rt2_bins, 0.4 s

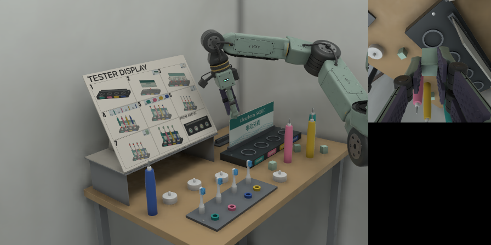R 690 -2 1050, -17 -23 -96, 77 -64 2, 18. Base. Camera -83 1053 1442, 66 -69 -31, -73 -68 -4

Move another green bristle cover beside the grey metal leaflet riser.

0 126 144 128 122 127 185 255 128 128 128
